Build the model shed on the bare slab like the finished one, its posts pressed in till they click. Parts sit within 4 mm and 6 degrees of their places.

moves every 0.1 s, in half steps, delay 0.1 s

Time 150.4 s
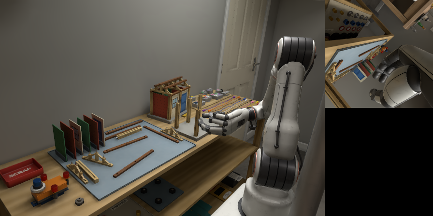C521 R549614508407500538467548419028t521542676i533591678m509591678r486557594l469555584e597524435

R446504468547456478500
R444504479547454480500
R444504491548456482500
R445504497546458484500
R442502503546456486500
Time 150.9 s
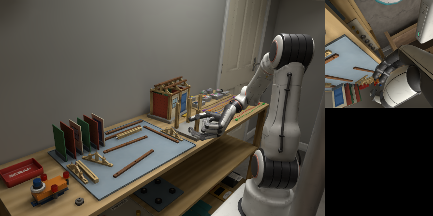C521 R533616501400509499508583444028t521542676i533591678m509591678r486557594l469555584e592522430

R442502507547454488500
R443502511547454488500
R445502513545454491500
R446500515545454491500
R446500517545454493500
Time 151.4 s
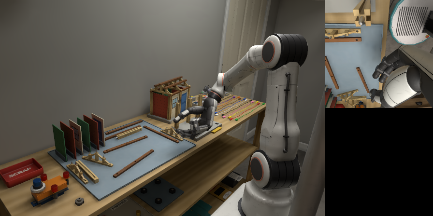C521 R518618503412528463533594494028t521542676i533591678m509591678r486557594l469555584e587523432

R446500517544454495500
R444502519544452495500
R444502519544452495500
R444500517544452495500
R446500517542452497500
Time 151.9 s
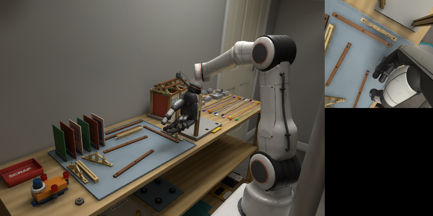C521 R504620507437553443528584547028t521542676i533591678m509591678r486557594l469555584e580524436

R446502517542452497500
R446502519542452497500
R444502519542450497500
R444504519542450497500
R446504517540452500500
